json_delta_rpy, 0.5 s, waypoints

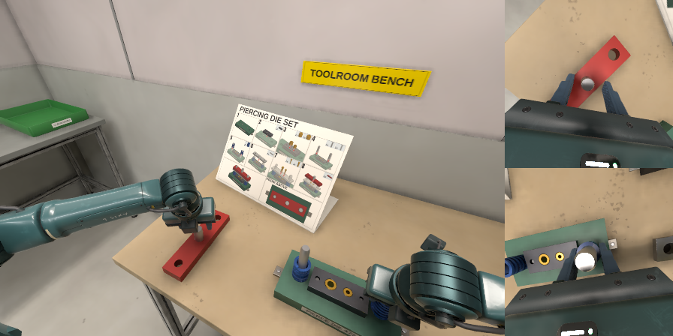R 376 -190 931, 36 -9 -93, -25 -97 0, 37. L 474 250 923, 35 12 -93, 33 -95 0, 52. Base. Camera 115 19 1388, 80 18 -57, 22 -98 0

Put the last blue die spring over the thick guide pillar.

{"right": {"position": {"x": -0.2, "y": 0.0, "z": -9.6}, "grip": 0.00}, "left": {"position": {"x": 0.0, "y": -0.1, "z": 0.0}}}
